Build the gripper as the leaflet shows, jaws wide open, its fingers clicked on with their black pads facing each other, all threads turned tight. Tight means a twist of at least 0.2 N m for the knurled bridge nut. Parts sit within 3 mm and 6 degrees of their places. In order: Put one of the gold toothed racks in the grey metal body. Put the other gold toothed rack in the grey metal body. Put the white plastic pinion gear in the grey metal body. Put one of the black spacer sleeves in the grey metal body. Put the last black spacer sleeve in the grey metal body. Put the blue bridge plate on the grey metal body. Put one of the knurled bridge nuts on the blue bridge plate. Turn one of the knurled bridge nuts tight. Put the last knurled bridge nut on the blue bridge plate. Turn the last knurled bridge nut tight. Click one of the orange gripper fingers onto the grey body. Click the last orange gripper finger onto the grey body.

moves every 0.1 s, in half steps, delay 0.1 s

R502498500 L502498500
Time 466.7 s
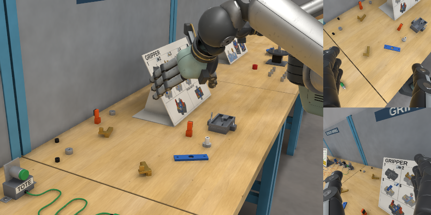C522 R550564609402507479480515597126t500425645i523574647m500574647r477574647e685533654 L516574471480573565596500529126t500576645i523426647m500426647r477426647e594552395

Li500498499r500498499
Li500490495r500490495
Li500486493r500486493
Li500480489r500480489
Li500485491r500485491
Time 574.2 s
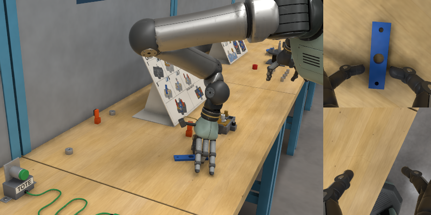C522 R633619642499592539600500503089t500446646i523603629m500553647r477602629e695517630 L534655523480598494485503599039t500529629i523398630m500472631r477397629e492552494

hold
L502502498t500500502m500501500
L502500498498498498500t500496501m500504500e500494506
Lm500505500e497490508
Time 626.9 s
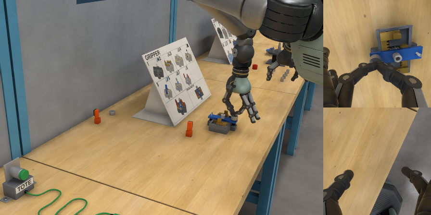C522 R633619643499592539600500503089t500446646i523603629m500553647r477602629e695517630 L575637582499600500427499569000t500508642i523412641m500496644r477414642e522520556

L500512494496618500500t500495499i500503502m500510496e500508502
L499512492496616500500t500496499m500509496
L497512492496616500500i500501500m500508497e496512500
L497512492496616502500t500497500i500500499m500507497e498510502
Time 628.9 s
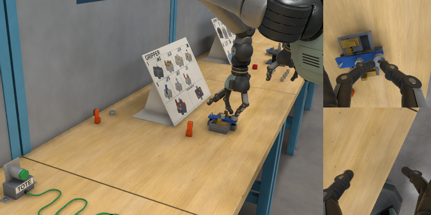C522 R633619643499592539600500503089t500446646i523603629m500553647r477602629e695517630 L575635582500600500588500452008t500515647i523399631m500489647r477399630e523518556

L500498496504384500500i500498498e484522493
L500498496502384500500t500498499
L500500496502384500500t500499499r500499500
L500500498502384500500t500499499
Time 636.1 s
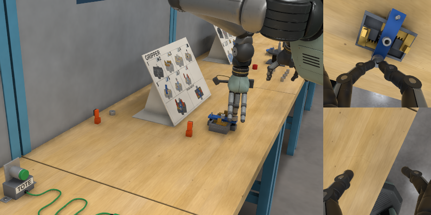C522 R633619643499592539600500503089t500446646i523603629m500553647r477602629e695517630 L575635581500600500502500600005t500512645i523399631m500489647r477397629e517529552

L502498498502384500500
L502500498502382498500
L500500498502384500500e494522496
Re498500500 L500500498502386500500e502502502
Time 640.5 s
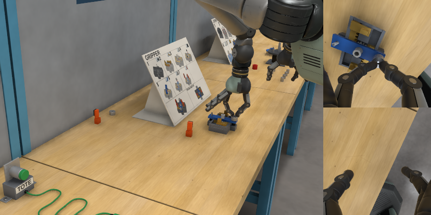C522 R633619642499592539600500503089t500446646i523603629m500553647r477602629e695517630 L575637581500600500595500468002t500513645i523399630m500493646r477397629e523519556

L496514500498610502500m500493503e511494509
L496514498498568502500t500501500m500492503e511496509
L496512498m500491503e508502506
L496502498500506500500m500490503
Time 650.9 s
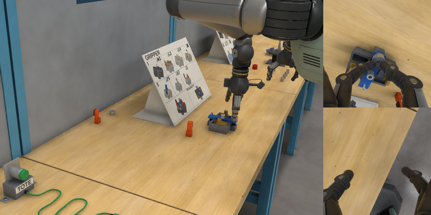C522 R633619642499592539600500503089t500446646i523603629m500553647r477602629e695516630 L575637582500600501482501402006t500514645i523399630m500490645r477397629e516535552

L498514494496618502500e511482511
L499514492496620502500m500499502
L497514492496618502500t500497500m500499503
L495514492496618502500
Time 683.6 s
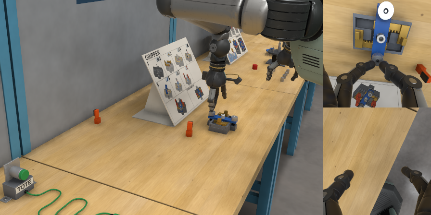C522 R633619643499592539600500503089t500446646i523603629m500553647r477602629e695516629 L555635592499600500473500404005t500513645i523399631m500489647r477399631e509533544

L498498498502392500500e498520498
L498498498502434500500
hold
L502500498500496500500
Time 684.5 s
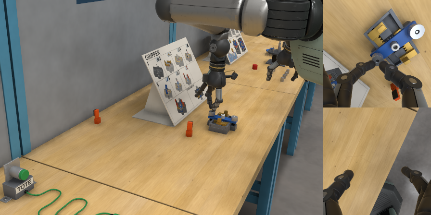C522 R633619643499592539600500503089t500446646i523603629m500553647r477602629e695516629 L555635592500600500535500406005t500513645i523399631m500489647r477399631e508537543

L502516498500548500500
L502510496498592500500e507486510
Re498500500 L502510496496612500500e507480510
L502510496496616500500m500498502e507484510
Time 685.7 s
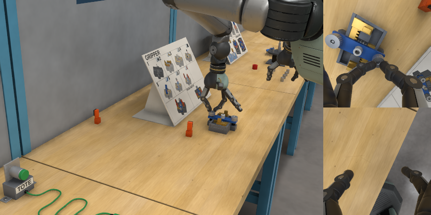C522 R633619643499592539600500503089t500446646i523603629m500553647r477602629e695517630 L556637591500600500403500525004t500513645i523399631m500491645r477399631e512524547

L496508496498616502500m500495503
L496508494498618502500
L496508494496616502500m500495503e504498504
L496508496496618502500m500495504
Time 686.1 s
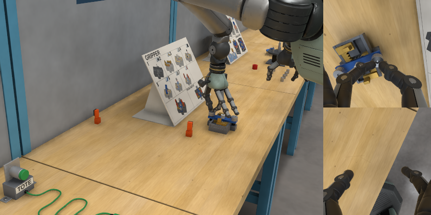C522 R633619643499592539600500503089t500446646i523603629m500553647r477602629e695517630 L556637591500600501455500589004t500512645i523399631m500490646r477399631e514520548

L494510496498618502500e500508502
L494510496498618500500m500495504e500506502
L494510496498618500500t500499500m500495503e500512502
L494510498498618502500t500499500e500504502
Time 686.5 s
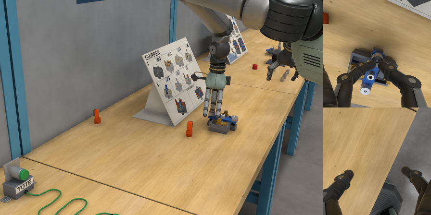C522 R633619642499592539600500503089t500446646i523603629m500553647r477602629e695517630 L556636591500600500529500596003t500511645i523399631m500490647r477399631e514520548

L494510498498618502500t500501500m500494503e500510502
L494510500498618502500e500506502
L494510500498618500500e500510502
L496510500498618500500e500506502
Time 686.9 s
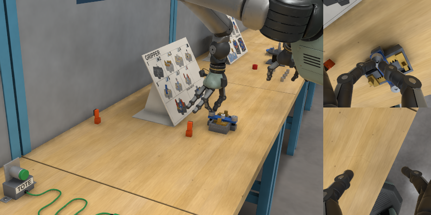C522 R633619642499592539600500503089t500446646i523603629m500553647r477602629e695517630 L556637591499600500592501540003t500512645i523399631m500490647r477399630e515520548

L496510502498618500500m500493503e508494506
L498510502498608500500m500492503e513486511
L500508500500570500500
L500506500500526498500m500491504
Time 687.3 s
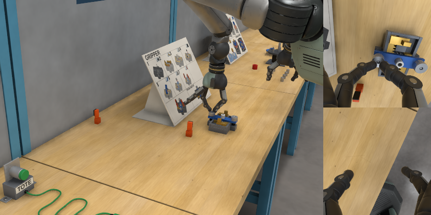C522 R633619642499592539600500503089t500446646i523603629m500553647r477602629e695516630 L555637591499600500588501452003t500513645i523399630m500492646r477399630e516517549

L500496500t500498500m500490504
L500486500500492500500
L500488498502452500500t500499500
L502492496502410500500m500502499
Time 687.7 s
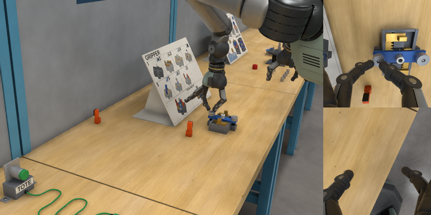C522 R633619643499592539600500503089t500446646i523603629m500553647r477602629e695517630 L555636591500600500587500450009t500512645i523399630m500485649r477399630e516516549

L500498494502388500500m500506497
L500500494502384500500m500506497e488524493
L500500496504384500500m500504498
L502498498504384500500
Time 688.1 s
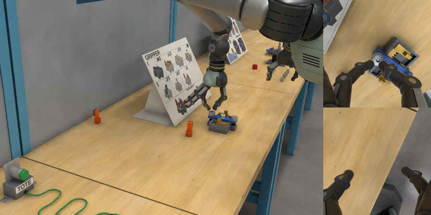C522 R633619643499592539600500503089t500446646i523603629m500553647r477602629e695517629 L555635591500600500597500523006t500512645i523399630m500488647r477399630e513521547

L502498496502384500500
L502500496502386500500
L500500496502384500500e496524498
L500500496502384500500
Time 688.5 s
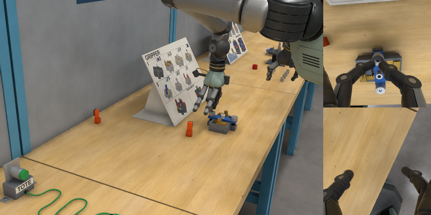C522 R633619643499592539600500503089t500446646i523603629m500553647r477602629e695517629 L555635591500600500537500593005t500512645i523399630m500489647r477399630e510528545

L502500498502384500500e498510500
L502500498502384500500
L502498500502384500500
L502500498502384500500e496520498
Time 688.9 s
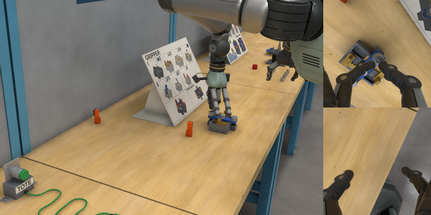C522 R633619643499592539600500503089t500446646i523603629m500553647r477602629e695517629 L555635591500600500453500588005t500512645i523399630m500489647r477399630e509531544

L502500498502384500500
Re498502500 L502498498504386500500e500512500
Re498504500 L500498498502386500500e504498504
L500498500502384500500
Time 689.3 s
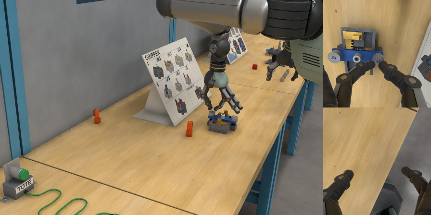C522 R633619643499592539600500503089t500446646i523603629m500553647r477602629e695517629 L556635591500600500402500521005t500512645i523399630m500489647r477399630e509533543

Re498500500 L500498500502384500500e502504504
L500500498502382500500e502496504
L500498500502384500500
L500498498502384500500e500502500
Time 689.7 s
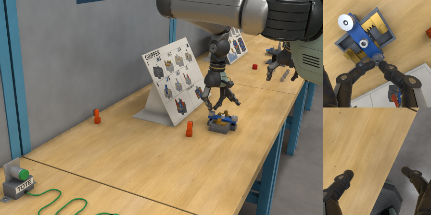C522 R633619643499592539600500503089t500446646i523603629m500553647r477602629e694516630 L555635592500600500421500439005t500512645i523399630m500489647r477399630e509534544

Re498502500 L500500496502384500500e502496502
L500498498504384500500
L500498498502384500500e498516498
L498500498502392500500
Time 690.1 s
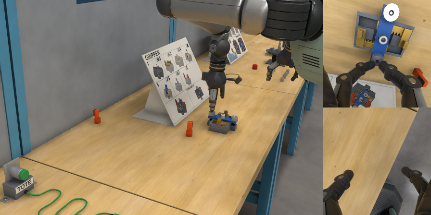C522 R633619643499592539600500503089t500446646i523603629m500553647r477602629e694516629 L555635592500600500484500401005t500512645i523399630m500489647r477399630e509534543

L500498498502430500500
L500500496
hold
L500498498500500500500
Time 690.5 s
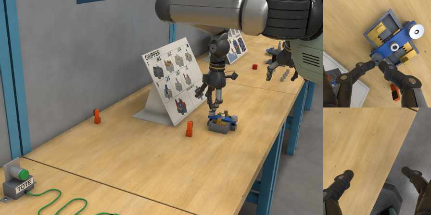C522 R633619643499592539600500503089t500446646i523603629m500553647r477602629e694516629 L555635591500600500535500406005t500512645i523399630m500489647r477399630e508537542

hold
L500500498
L500512498
L500520498500508500500
L500516498500548500500
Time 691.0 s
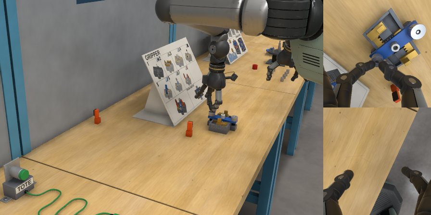C522 R633619643499592539600500503089t500446646i523603629m500553647r477602629e694516629 L555637592500600500535500406004t500512645i523399630m500490646r477399630e508537543

L502510498498592500500e507488510
L502510496498614502500e509480515
L500510496498616502500m500499502e507482510
L500510496496616500500e509484511
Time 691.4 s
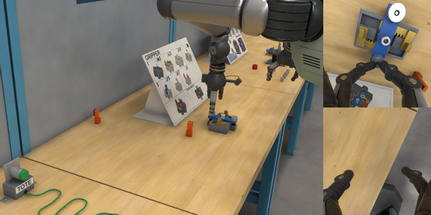C522 R633619643499592539600500503089t500446646i523603629m500553647r477602629e694516629 L555637592499600501459501409005t500513645i523399630m500491645r477399630e509533544

L500510496496616500500m500498502e509486511
L498510496496616500500e509484511
L498510494498618500500t500498499m500497503e511482511
L496510496498616500500m500496503e511480511
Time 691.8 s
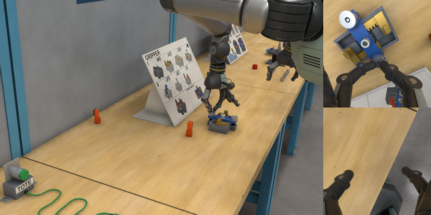C522 R633619642499592539600500503089t500446646i523603629m500553647r477602629e694516629 L556637592500600500404500471004t500513645i523399630m500491645r477399630e511528546

L496510496498616500500t500497499
L496510496498616502500
L496508494498616502500m500495503
L494508494496614502500t500499500m500495504e515478513
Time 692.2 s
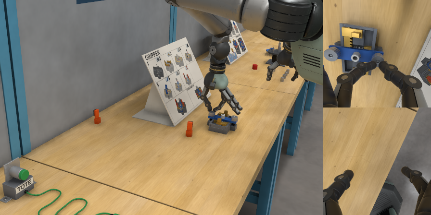C522 R633619643499592539600500503089t500446646i523603629m500553647r477602629e694516629 L556637592500600501416500554003t500512645i523399630m500491645r477399630e513523547

L494508494496618502500m500494504e515480513
L494510494498616502500t500501500e504498504
L492510494498618502500m500494503e498506500
L492510494498618502500e500512502
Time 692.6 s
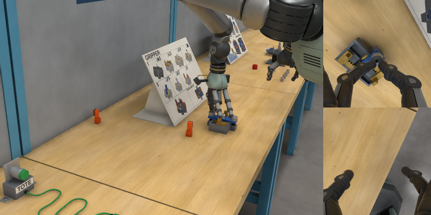C522 R634619643499592539600500503089t500446646i523603629m500553647r477602629e694516629 L556637591500600500476500597003t500512645i523399630m500491646r477399630e514520548

L490510495498618502500
L492510497498616502500m500493503e500506502
L492510497498616502500m500493504e500506502
L494510498498616500500m500493504e498512500
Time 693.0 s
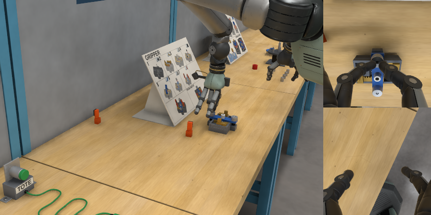C522 R633619642499592539600500503089t500446646i523603629m500553647r477602629e694516629 L556637591500600500558500581003t500512645i523399630m500491646r477399630e514520548

L494510500498616500500m500492504e504504504
L496510500498616500500m500491504e500508502
L496510502500618500500m500490504e504504504
L498508502498616500500m500489504e509494509
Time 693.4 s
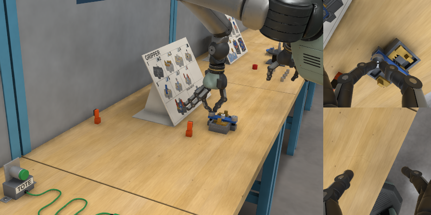C522 R633619642499592539600500503089t500446646i523603629m500553647r477602629e694516629 L555637591500600500600500508003t500513645i523399630m500492646r477399630e514520548

L498508502498608500500m500489505
L498508500500568500500t500499500m500488505
L498506500m500487505
L498496500
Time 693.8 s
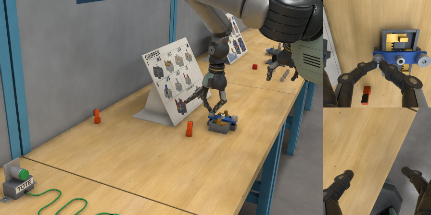C522 R633619642499592539600500503089t500446646i523603629m500553647r477602629e694516629 L555637591500600500585500448003t500513645i523399630m500492646r477399630e516517549

L498486500500492500500m500486505
L498488498500452500500
L502494496502410500500m500504498
L502498494504388500500m500509497
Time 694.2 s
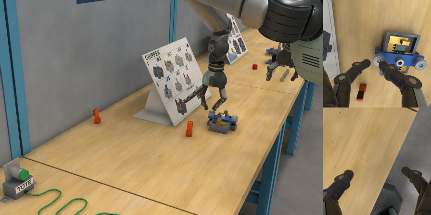C522 R633619643499592539600500503089t500446646i523603629m500553647r477602629e694516629 L555635592500600500598500480014t500512645i523399630m500480650r477399630e514518548

L500498494504384500500m500509497e488524493
L500498494502384500500m500505498
L502500496502384500500
L502500496502384500500
